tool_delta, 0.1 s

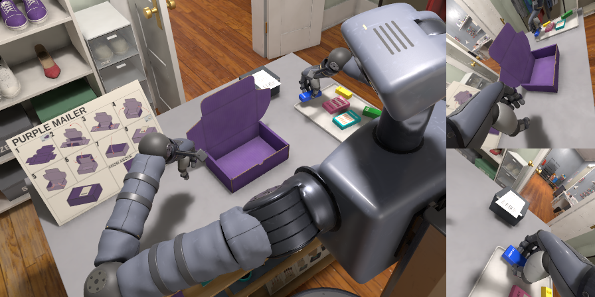R 243 925 1127, 0 100 0, -53 0 85, 25, tips 16 29 124, 21 71 125, 4 67 126, -12 65 121, -28 67 109. L -165 815 693, 0 100 0, -25 0 -97, 29, tips 15 -25 125, 21 -69 125, 4 -68 125, -12 -69 122, -28 -71 110. Base. Camera 988, -6 73 68, 100 8 0

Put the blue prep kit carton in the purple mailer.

R509495484500500499485t500513496i500496499m501491496r501498500l500500500 L500500500500500500501t500500500i500500500m500500500r500500500 B500500500
